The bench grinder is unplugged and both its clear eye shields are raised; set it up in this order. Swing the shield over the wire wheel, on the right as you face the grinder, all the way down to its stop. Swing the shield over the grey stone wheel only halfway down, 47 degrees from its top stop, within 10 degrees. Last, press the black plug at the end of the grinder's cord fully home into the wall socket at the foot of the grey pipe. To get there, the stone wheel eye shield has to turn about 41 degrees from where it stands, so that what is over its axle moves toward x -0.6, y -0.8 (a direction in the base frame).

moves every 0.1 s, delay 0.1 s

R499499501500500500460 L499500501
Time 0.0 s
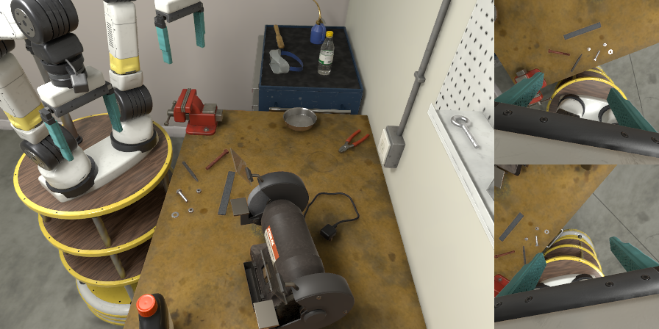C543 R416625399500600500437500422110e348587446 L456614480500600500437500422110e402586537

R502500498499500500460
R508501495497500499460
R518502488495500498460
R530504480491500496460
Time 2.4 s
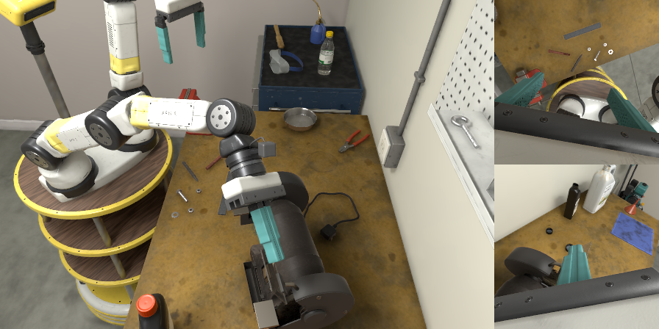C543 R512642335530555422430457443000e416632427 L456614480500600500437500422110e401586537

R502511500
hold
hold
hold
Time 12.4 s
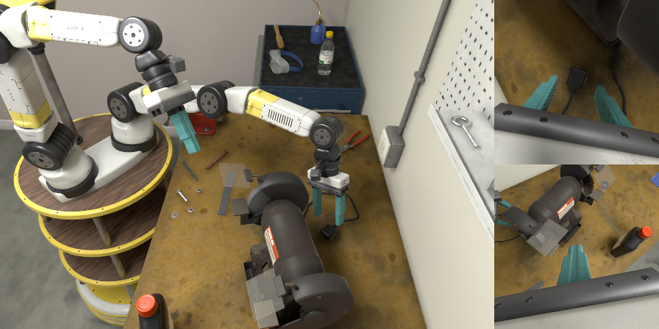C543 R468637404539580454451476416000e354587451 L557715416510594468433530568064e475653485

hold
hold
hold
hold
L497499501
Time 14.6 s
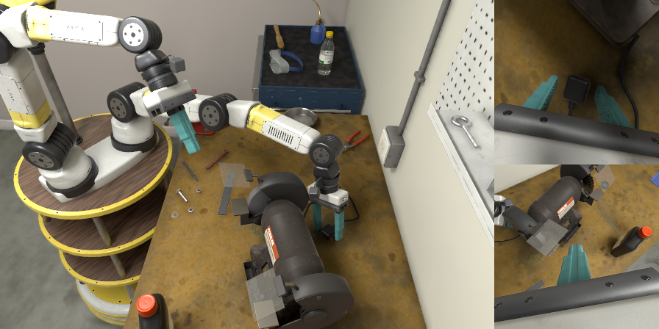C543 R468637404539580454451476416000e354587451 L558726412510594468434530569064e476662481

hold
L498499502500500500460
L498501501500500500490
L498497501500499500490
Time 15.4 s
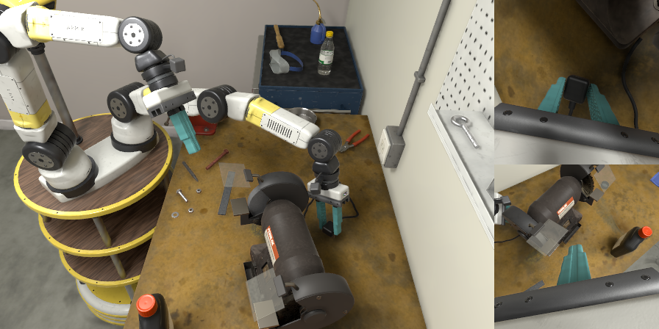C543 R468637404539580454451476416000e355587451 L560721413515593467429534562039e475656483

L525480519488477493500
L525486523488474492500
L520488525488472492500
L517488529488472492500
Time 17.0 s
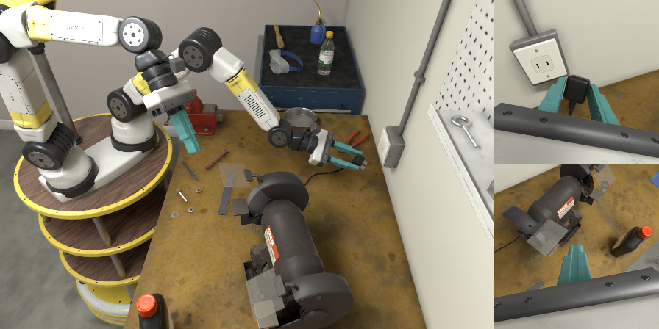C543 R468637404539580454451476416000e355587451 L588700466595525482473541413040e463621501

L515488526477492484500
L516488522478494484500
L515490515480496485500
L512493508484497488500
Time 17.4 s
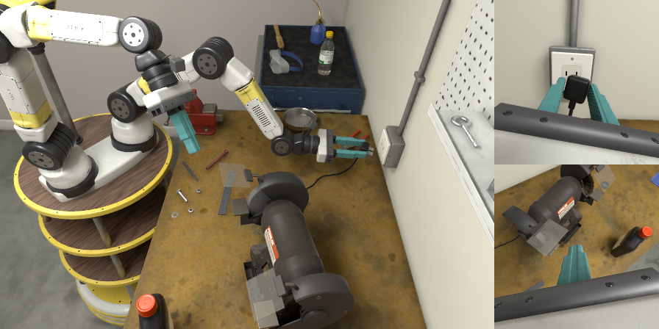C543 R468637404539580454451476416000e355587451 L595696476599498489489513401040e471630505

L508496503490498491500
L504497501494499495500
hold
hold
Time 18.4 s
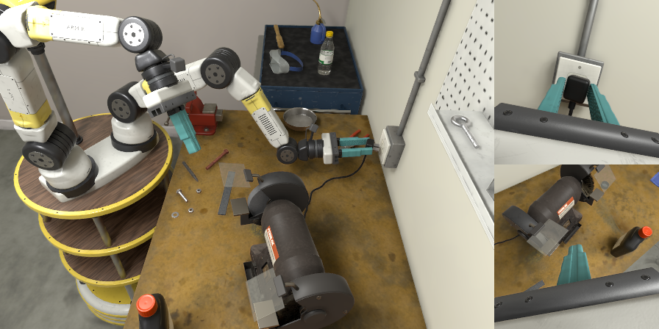C543 R468637405539580454451476416000e355587451 L599695477599487493492500400040e476638506

hold
hold
L499498500500498499500
L500498501499494499500
L500498501498488499500
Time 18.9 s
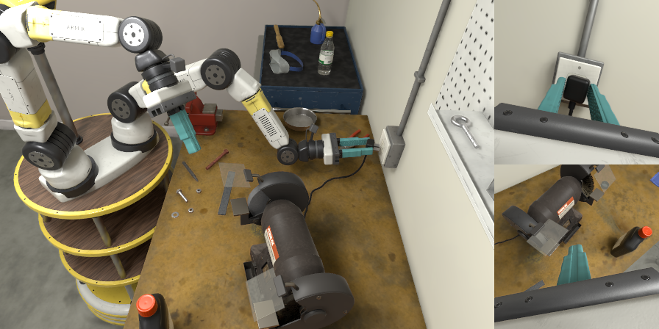C543 R468637405539580454451476416000e355587451 L599694477599486494494499400040e476639505

L500498501497485499500
L500499500497486499500
L501498501498489499500
L503498500
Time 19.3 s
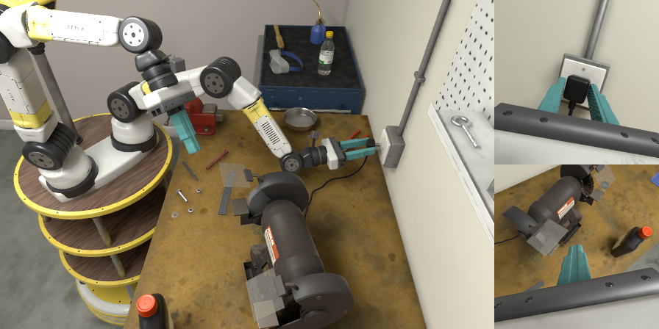C543 R468637404539580454451476416000e355587451 L600694477598485514513496401040e477643498

L505498500500498499500
L506499501
L507498500500501499500
L508497500500503499500
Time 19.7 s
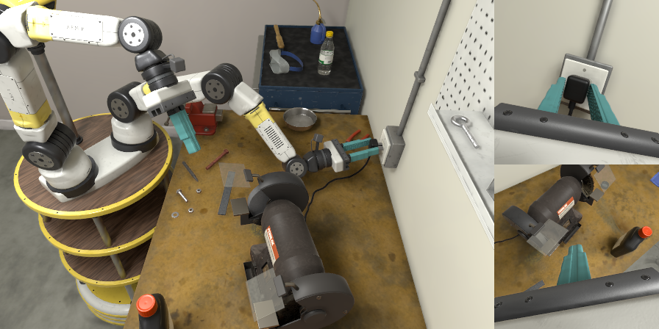C543 R468637404539580454451476416000e355587451 L602694477597485519518495402040e477647496

L510497500500504500500
L513496500500504500500
L515496500500504499500
L517496500499504498500
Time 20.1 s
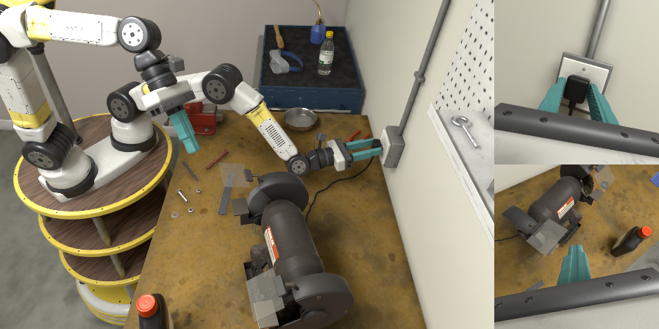C543 R468637404539580454451476416000e355587451 L604695477598485515514496401039e478647497

L520496500499505498500
L520496500
L518496501
hold
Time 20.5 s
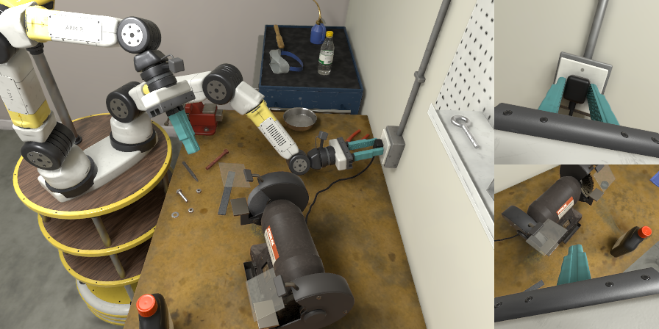C543 R468637404539580454451476416000e355587451 L606694477598484511510496401039e479649498

R499499502
L513496501499501499500
L514497501499503500500
L514497500500505501500
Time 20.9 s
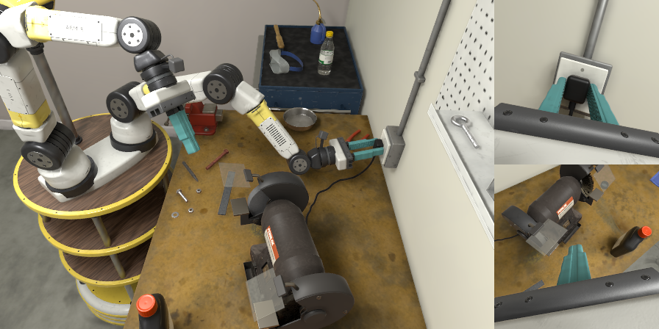C543 R468637404539580454451476416000e355587451 L606694477598485510509496401038e479648499

L514497500502508503500
R500500501 L514497499503511504500
L513498499503509504500
L511498499502505503490
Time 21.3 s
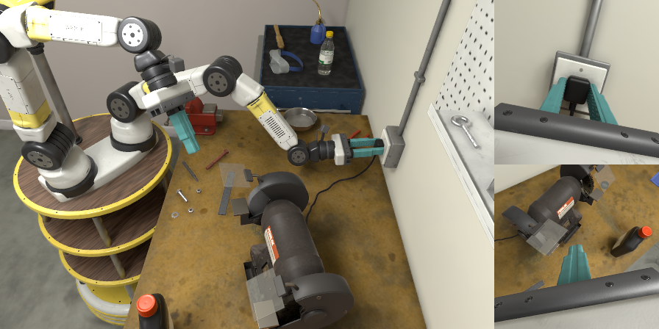C543 R468637404539580454451476416000e355587451 L607694476599489495495499400036e479644503

L511498499501502501490
R499499501 L510498499500500501490
hold
hold
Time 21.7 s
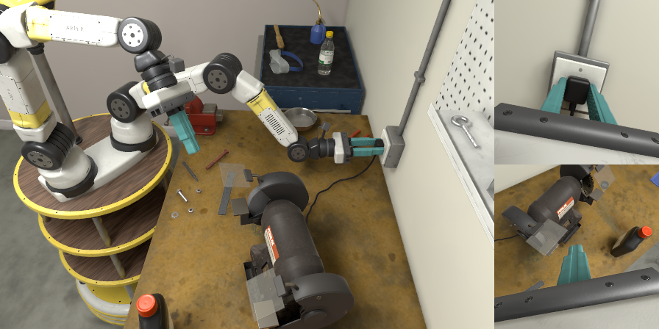C543 R468637404539580454451476416000e355587451 L608694476599490493493500400035e478643505

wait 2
L507498500
L504498500500501500500
L501498500
L498498500
hold
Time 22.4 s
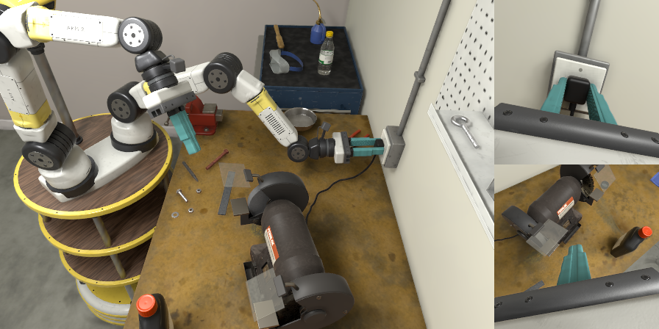C543 R468637404539580454451476416000e355587451 L608694476599490493493500400035e478642505

hold
hold
hold
hold
hold
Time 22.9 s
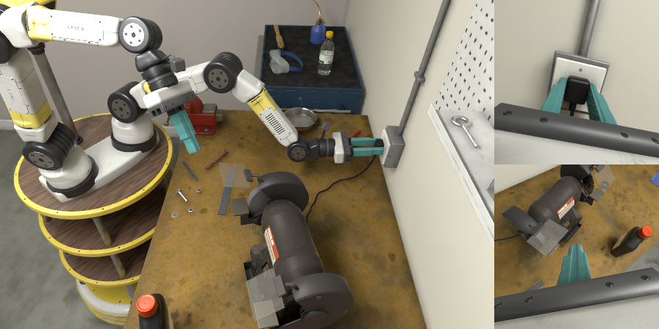C543 R468637404539580454451476416000e355587451 L608694476599491492492500400035e478642505

hold
L497498501
hold
hold
L497498501500500500529
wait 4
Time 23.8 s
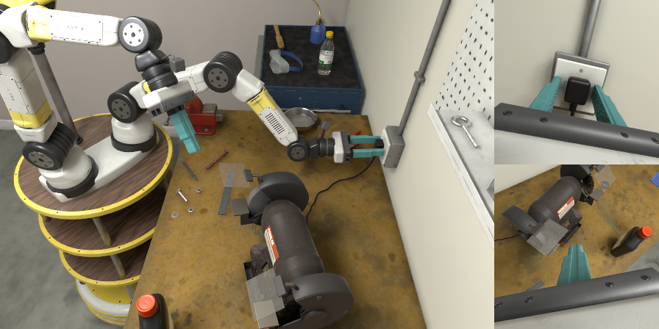C543 R468637405539580454451476416000e354587451 L607694477599490492492500400063e478642506

hold
L498499499
L494499500
L488498501
L478497501
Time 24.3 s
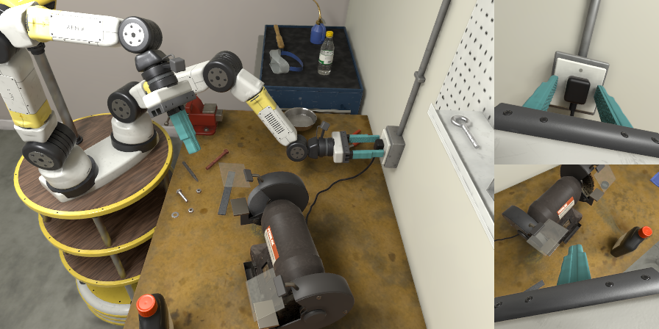C543 R468637404539580454451476416000e355587451 L606694476599491492492500400064e478641506

L471496501
L468493502
L468492502
L476493502
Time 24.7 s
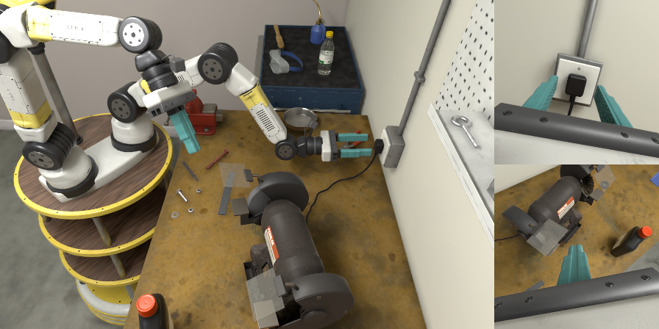C543 R468637404539580454451476416000e355587451 L596693477599491492492500400064e474633506

L485495501
L492497501
hold
hold
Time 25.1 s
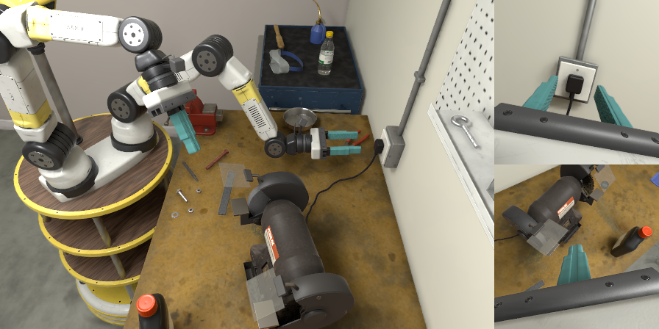C543 R468637404539580454451476416000e355587451 L588691478599491492492500400064e471629507

hold
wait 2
L500499500
hold
L499499500
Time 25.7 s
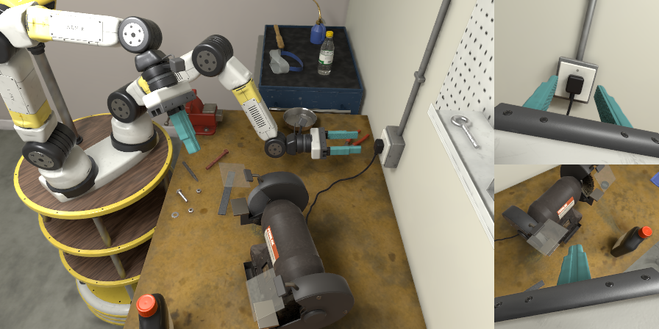C543 R468637404539580454451476416000e355587451 L589691478599491492492500400064e471629507

hold
hold
hold
hold
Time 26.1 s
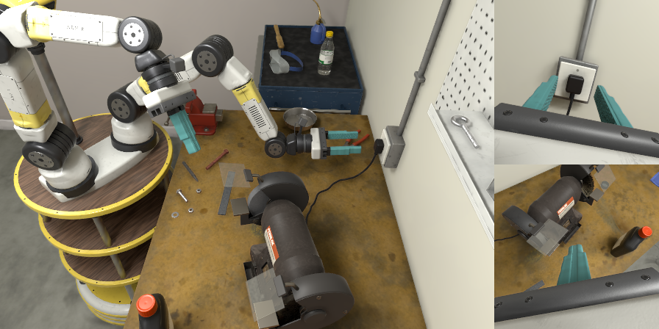C543 R468637404539580454451476416000e355587451 L589691478599491492492500400064e471629507

hold
hold
hold
hold
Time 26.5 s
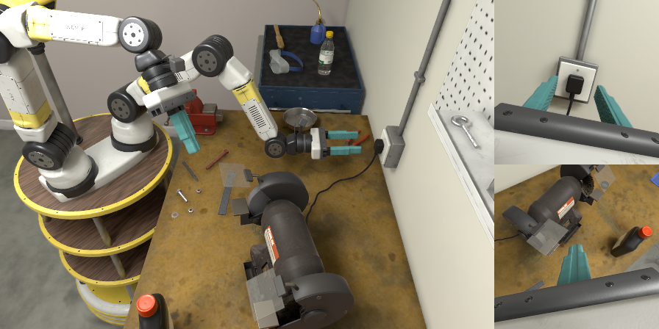C543 R468637404539580454451476416000e355587451 L589691478599491492492500400064e471629507

done
